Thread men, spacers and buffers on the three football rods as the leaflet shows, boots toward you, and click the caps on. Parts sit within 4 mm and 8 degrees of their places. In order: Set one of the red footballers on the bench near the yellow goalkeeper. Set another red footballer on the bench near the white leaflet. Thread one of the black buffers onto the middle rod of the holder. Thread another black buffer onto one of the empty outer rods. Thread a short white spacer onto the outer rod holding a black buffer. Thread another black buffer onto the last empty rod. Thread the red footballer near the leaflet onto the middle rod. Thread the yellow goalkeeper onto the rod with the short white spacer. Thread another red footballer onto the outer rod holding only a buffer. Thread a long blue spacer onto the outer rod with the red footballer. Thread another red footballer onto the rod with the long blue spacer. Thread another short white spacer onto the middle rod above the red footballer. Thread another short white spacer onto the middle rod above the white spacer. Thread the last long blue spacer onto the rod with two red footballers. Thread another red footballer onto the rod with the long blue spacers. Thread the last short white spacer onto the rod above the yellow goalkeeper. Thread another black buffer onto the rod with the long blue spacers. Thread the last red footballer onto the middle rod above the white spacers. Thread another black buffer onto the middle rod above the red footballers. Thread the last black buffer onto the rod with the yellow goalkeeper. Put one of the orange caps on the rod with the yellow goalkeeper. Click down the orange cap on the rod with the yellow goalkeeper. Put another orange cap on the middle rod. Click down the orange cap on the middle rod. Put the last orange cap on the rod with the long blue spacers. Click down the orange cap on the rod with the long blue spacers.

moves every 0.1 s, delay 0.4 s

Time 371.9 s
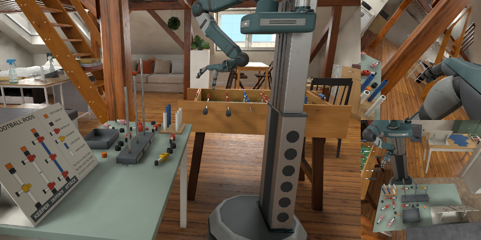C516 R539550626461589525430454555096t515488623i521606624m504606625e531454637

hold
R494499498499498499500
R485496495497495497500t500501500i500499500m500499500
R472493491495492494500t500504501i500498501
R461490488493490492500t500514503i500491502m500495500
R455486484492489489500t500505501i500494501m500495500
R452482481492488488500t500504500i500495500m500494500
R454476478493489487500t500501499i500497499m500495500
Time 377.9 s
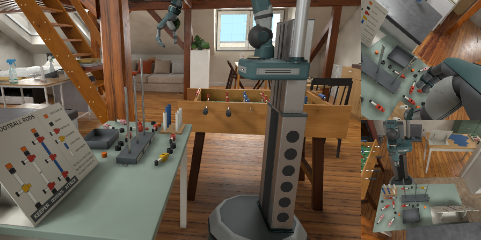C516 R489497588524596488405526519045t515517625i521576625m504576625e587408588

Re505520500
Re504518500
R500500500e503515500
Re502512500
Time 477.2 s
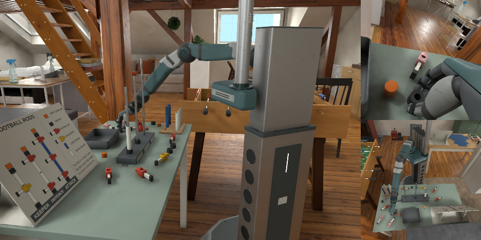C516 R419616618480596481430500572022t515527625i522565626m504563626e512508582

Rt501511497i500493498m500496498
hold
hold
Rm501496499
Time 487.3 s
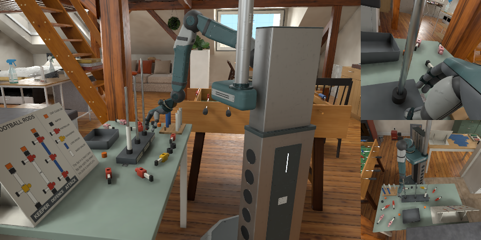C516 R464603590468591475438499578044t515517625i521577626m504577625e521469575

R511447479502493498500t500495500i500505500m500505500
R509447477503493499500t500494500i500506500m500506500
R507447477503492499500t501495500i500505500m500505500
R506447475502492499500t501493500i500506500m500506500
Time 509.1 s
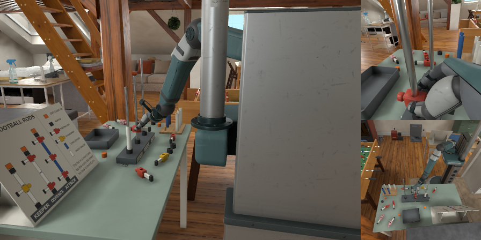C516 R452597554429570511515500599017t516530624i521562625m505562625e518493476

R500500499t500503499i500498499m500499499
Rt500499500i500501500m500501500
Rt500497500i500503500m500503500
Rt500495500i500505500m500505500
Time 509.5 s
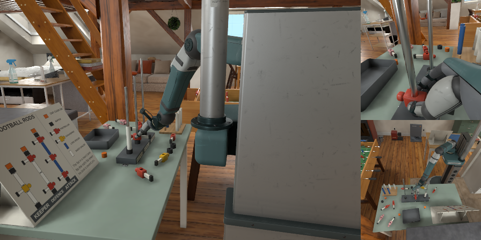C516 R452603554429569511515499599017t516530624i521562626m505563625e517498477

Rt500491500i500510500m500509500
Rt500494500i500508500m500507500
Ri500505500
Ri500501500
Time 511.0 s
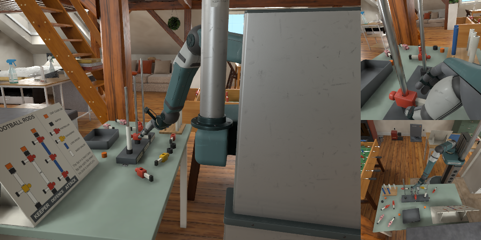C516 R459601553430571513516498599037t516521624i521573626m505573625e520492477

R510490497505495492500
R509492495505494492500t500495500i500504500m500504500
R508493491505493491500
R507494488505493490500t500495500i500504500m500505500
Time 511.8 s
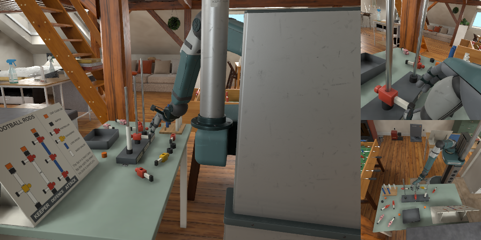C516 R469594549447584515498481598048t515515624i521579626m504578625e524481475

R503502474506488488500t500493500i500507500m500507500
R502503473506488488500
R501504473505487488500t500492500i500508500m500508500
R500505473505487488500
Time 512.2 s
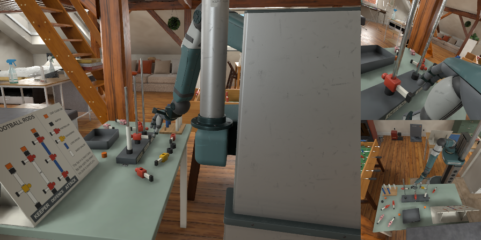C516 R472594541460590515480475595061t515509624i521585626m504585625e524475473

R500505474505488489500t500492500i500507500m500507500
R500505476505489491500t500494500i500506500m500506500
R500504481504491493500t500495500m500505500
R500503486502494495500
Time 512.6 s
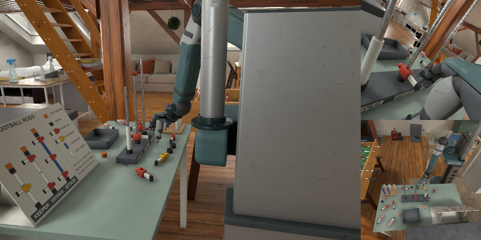C516 R473595530473595517459473587076t515501625i521593626m504593625e522472469

R499501493501497497500
hold
hold
R490504500500498500500
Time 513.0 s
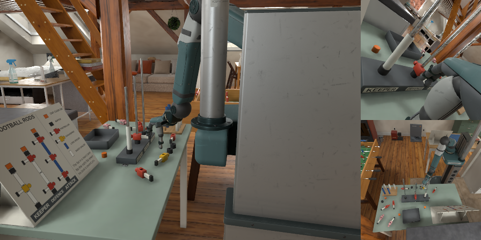C516 R474597520483596520442474577091t515494624i521600626m504600625e520471467

R481510501500497500500
R476519501500497500500
R478526501500497500500
R487529500
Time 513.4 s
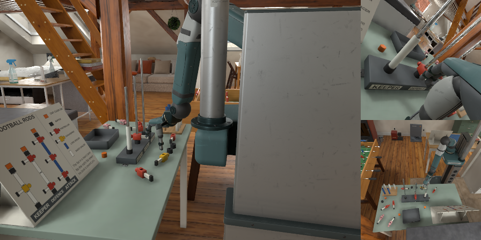C516 R473597520484597520441474577092t515493624i521600626m504600625e519471467

R497526497
R509517494
R517507491500501500500
R524501492500503500500
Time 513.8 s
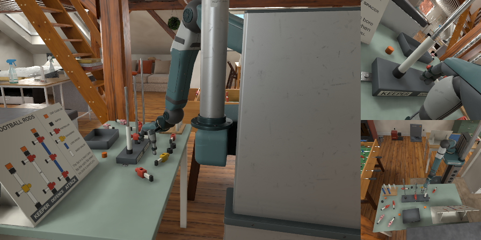C516 R464606521483597519437475574091t515493625i521600626m504600625e514481468

R527500495500504500500
R528500501500504500500
R527500506500505500500
R526500512500506500500
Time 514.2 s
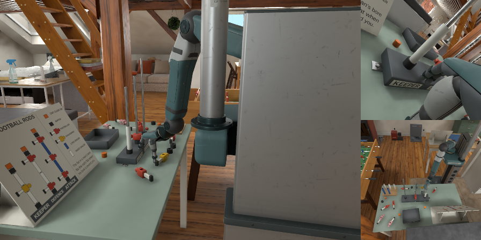C516 R469612518484597520438474574091t515493625i521600626m504600625e514484470

R523500516500506500500
R518500518500505500500
R512499516500504499500
R506490507
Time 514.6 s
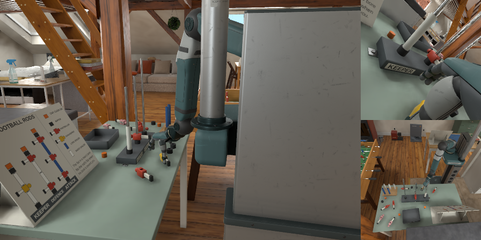C516 R480612518484597521443474578091t515493625i521600626m504600625e519482473

R502480499500500500500
R500476496500501502500
R500478498498503504500t500503500i500497500m500497500
R501482500497506507500t500504501i500498500m500499500
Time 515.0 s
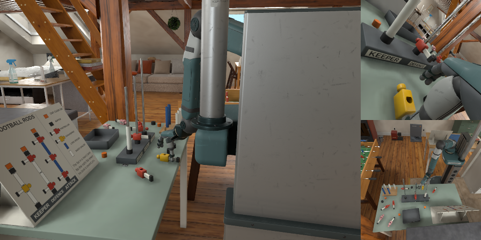C516 R486612525486597521448475582091t515493625i521600626m504600625e523481475

R502484501496508509500t500504500i500497500m500496500
R503487500495510511500t500509500i500491500m500495500
R504488500494511512500t500509499i500490499m500489500
R505491501494512513500t500509499i500490499m500488500
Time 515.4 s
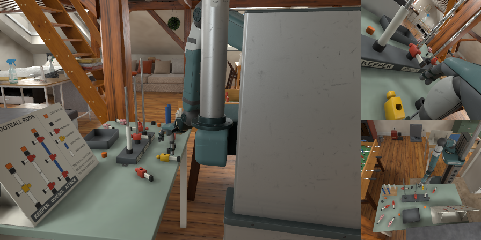C516 R486602524483596521452474584088t515495625i521598626m504599625e524473472

R505492501494512514500t500509500i500490500m500488500
R505494500494512514500t500509500i500494500m500490500
R505496500494512514500t500504500i500494500m500495500
R506497501494512515500t500503500i500495500m500495500
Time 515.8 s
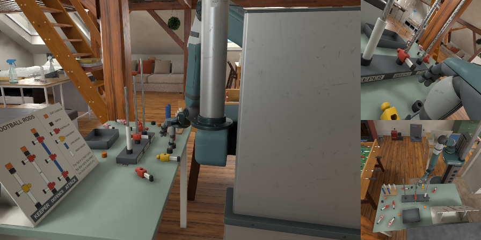C516 R487597524470594517470473591070t515504625i521588625m504591625e527470471

R506499501494512515500t500503500
R506500500494511515500t500504500
R506500500494511514500t500501500
R506501501494511515500t500505499i500496499m500497499
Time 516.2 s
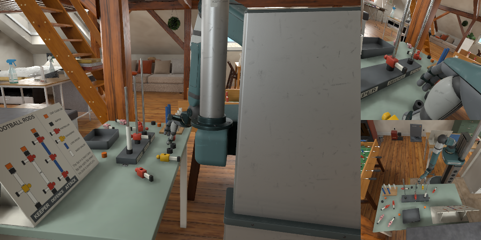C516 R489594524454587516492477597053t515513624i521580625m504580625e528470472

R506501501495511515500t500502500i500498500m500499500
R505502500495510514500t500507499i500496499m500498499
R505501500495509513500t500499500i500502500m500501500
R504502500496507510500
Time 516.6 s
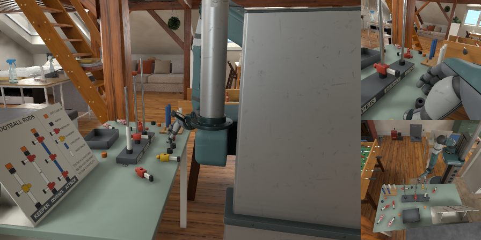C516 R490594524439577519512486598047t515515625i521577625m504577625e529473474

R503501500497505508500
hold
R501500500
R501500500500500500500
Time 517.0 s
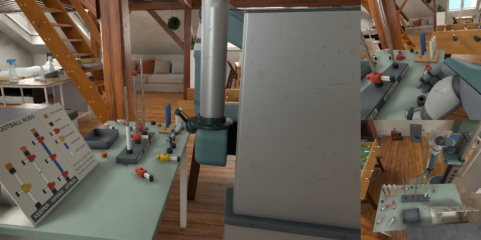C516 R492594524428565523528497596041t515519624i521575625m504576625e529476476

hold
R499501499
R494507495500498500500
R489514491500497500500
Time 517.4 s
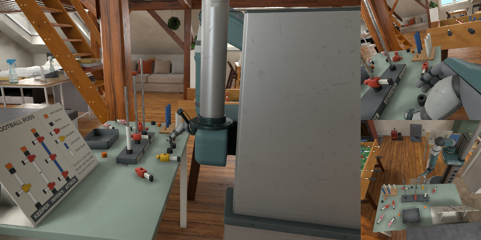C516 R492594524425562524531500595045t515517624i521576625m504577625e529476476

R487524489500496500500
R488531490500497500500
R492535493500498500500
R496533496500499500500t500505500i500496500m500496500
R499526498
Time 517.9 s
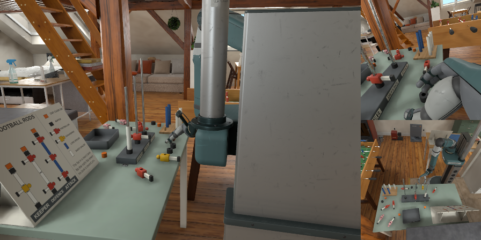C516 R489600521424562522528500596045t515517624i521576625m504577625e525482477

R500518500m500496500
R500510500t500504500i500496500m500496500
Rm500496500
Rt500503500i500497500m500496500
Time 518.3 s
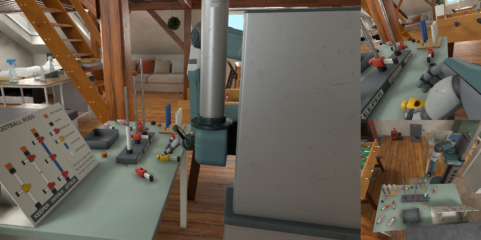C516 R486612519424562520526500597041t515519624i521575625m504575625e522495479

Rt500503500i500497500m500496500
Rt500503500i500497500m500496500
Rt500503500i500497500m500496500
Rt500504500i500497500m500496500
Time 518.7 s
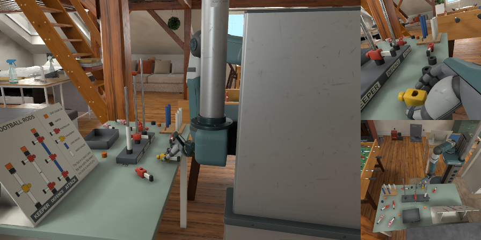C516 R486616519424562520526500597031t515523624i521570625m504569625e521498479

Ri500497500m500496500
Rt500504500i500497500m500496500
Rt499504500i500497500m500499500
Rt499499500i500497500m500501500
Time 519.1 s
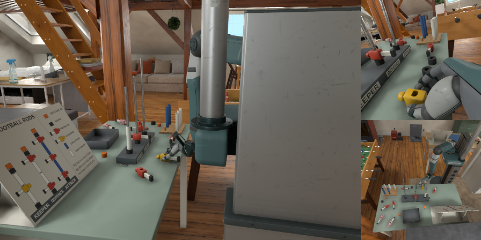C516 R486616519424562520526500597025t516526624i521567625m505565625e521497479

Ri500499500
Rt500505499m500497500
Rt501512497i500496499m500496499
R500498500t501515496i500493498m500495498
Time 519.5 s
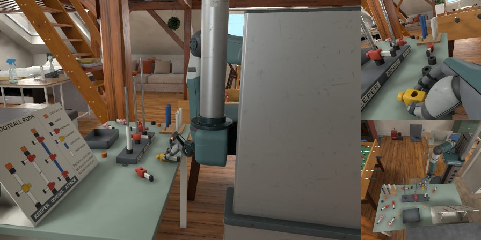C516 R486616519424562520526500597020t515529625i521564625m505563625e521497479

R500488500t501512497m500495498
R499475500t501512497i500492498m500494498
R496461498500499500500
R492452496500498500500
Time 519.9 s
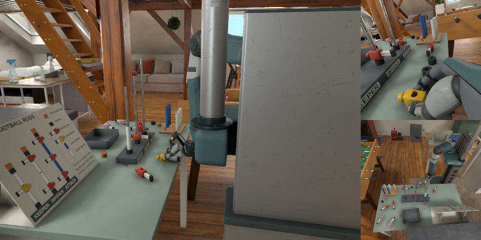C516 R486616519424562520526500597018t515530624i521563625m504563626e521497479

R488447495500497500500
R485445495500497500500
R484444495500497500500
R483444494500496500500
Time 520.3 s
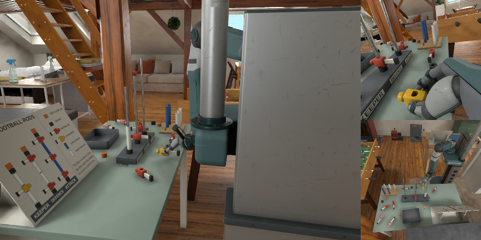C516 R485604519424562519525500597017t515530624i521563625m504562625e523483476

R482445494500496500500
R481445494500496501500
R481445495500496501500
R480445496500496500500
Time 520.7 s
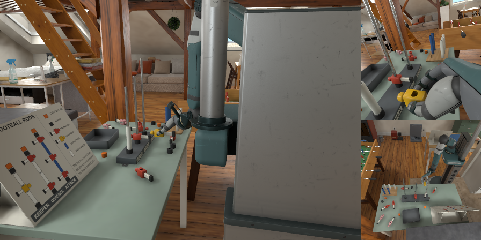C516 R479581517423562516521500598017t515530624i521562625m504562625e526461464

R478446497500496500500
R476447499500496500500
R473449504500496500500
R470453508500497500500
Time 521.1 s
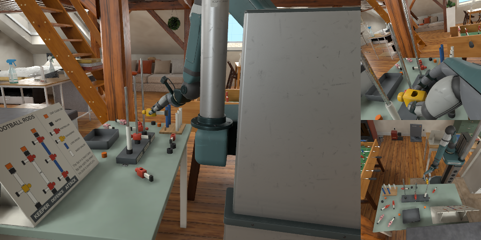C516 R472557515422562512516500599017t515530624i521562625m504562625e532445450

R468460514500497501500
R467470519
R472487519
R480502516500499500500
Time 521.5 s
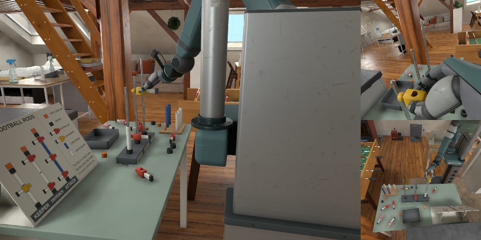C516 R461536516422562508510500599017t515530624i521562625m504562625e538437440

R489513509
R496516504
R500511501
hold
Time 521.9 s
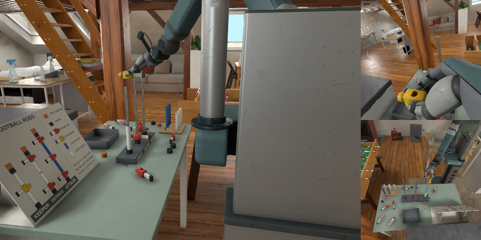C516 R449526523421562506508501600017t515530624i521562625m504562625e534440442

hold
hold
hold
R500502500
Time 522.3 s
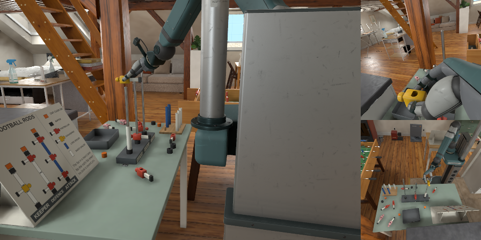C516 R447531525421562506507500600017t515530624i521562625m504562625e532442445

R500504499
R500505499
R500505500
R500505500
R500505500
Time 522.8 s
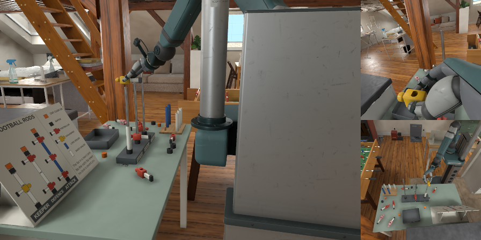C516 R447532525421561506507500600017t515530624i521562625m504562625e532442445

R501505500
R501505500
R500505500
R500505500
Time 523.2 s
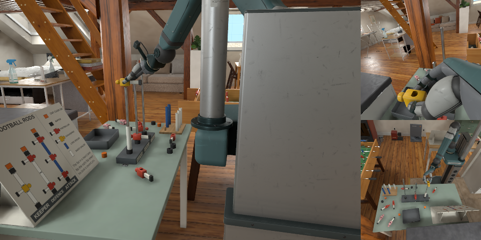C516 R447534525421562506507500600017t515530624i521562625m504562625e531443446

R500505500
R501505500
hold
hold
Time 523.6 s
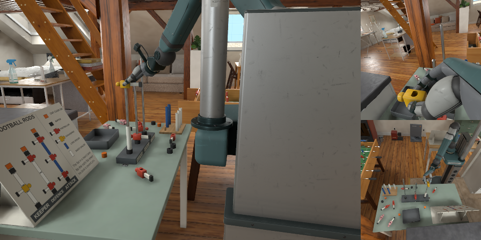C516 R447536525421561506507500600017t515530624i521562625m504562625e530444447

Rt500512497
hold
R500501500
R500510500
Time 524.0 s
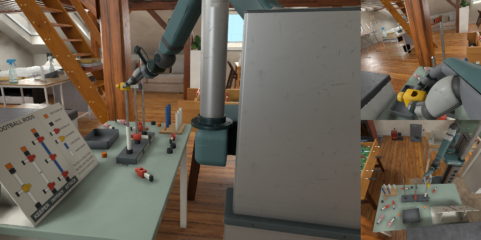C516 R447538525421562506507500600017t516530624i521562625m504562625e530445447

R500521500
R500534500
R500543500
R500551500
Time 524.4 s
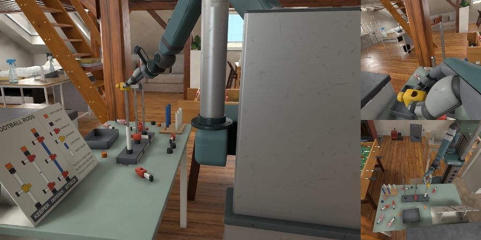C516 R447538525421561506507500600017t515530624i521562625m504562625e529445448

R500553500
R501549500
R501542500
R501531500
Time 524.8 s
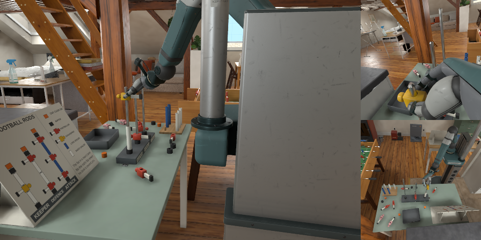C516 R447553525421562506507500600017t515530624i521562625m504562625e523455455

R501521500
R500510500
Rt500509497i499495498m500496498
Rt500503499i500498499m500499499
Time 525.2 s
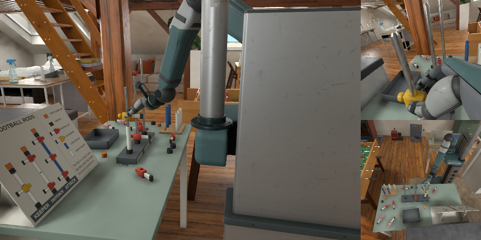C516 R447573524421562506507500600017t515530624i521562625m504562625e517467462

Rt500499500i500501500m500501500
R501500501t500497500i500503500m500503500
Rt500495500i500505500m500505500
Rt500491500i500510500m500510500
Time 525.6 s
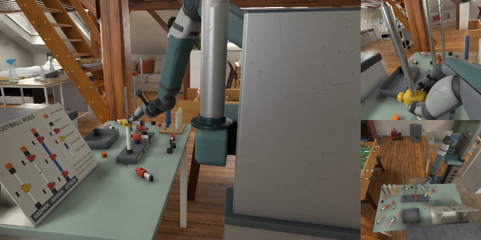C516 R447577524421561506507500600018t515529624i521562625m504562625e516469462

Rt500494500i500508500m500508500
Rt500497500i500505500m500505500
Rm500501500
hold
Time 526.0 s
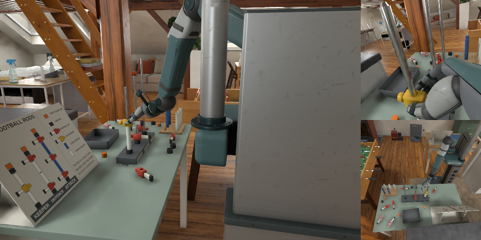C516 R447577525421561506507500600026t515525624i521566625m504566625e516469463

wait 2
R511500498500501500500
R522500497500502500500
R527500496500503500500
R524500496500503500500t500506500i500495500m500494500
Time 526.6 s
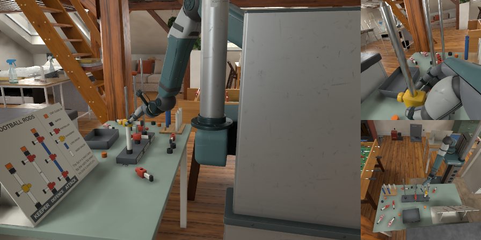C516 R447577525421561506507500600037t515521624i521572625m504573625e516469463

R514501497t500512500i500489500m500488500
R505501498
Rt500503500i500499500m500499500
R501500499t501507498i500497499m500498499
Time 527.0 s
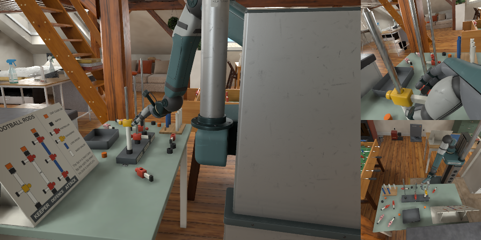C516 R457577523422561509511500599035t515522624i521572625m504572625e519466463

R507499499500501500500t500501500i500499500m500499500
R515499498500502500500t501506498i500495499m500496499
R521500497500503500500t501508498i499494499m500496499
R522500496500503500500t500499501i500499501m500500501
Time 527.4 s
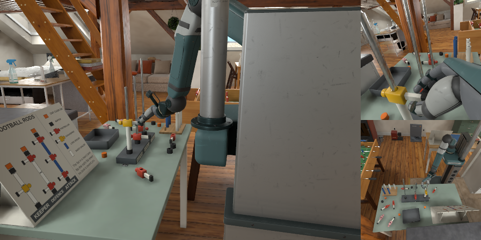C516 R458577522422562509512500599018t515531624i521564625m504564625e519466463

R514500497t499500500i500501500m500500501
Rt500504499i500497499m500498500
Rt500497501i500501501m500501500
Ri500501501m500501500
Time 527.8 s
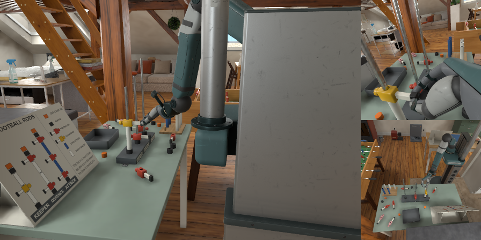C516 R466577521422561512515500599007t516537623i521560625m504560625e522464464

R502499500
R508496501501500498500
R515494503502500495500t500497500i500503500m500503500
R521496509503499492500
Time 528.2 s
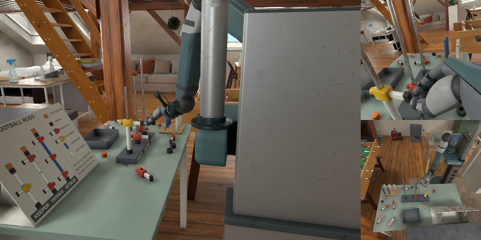C516 R467577521422561512515500599011t515535624i521561626m504560625e522464464

R524500517505499490500t500495500i500505500m500505500
R524506529505499488500t500492500i500508500m500508500
R523512538505499486500t500495500i500505500m500505500
R521516543504499486500t500488500i500511500m500511500
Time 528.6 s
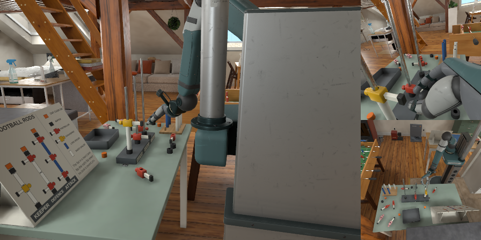C516 R472576523426566513515497599017t515531625i521563625m504563625e526461464

R519517545504498486500t500496500i500504500m500504500
R518519546504498487500t500485500i500514500m500514500
R517520546504497487500t500496500i500503500m500503500
R516520547503497487500t500486500i500513500m500513500
